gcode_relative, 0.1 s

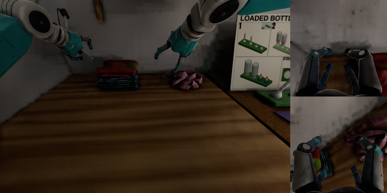R 537 -199 892, 74 0 -68, -68 1 -74, 106, tips 0 -60 123, 59 0 123, 0 60 123, -59 0 123. L 669 151 891, 82 -19 -54, 21 -77 60, 47, tips 0 30 123, 30 0 123, 0 -30 123, -30 0 123. Base. Head -11 37. Camera 162 -17 996, 78 -16 -61, -20 -98 0

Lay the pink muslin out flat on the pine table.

T1 G91 G1 X-1.0 Y-6.3 Z-0.3 A-3.3 B0.1 C2.0 S106.2
T2 G91 G1 X0.0 Y0.0 Z0.0 A0.0 B0.0 C0.0 S47.2
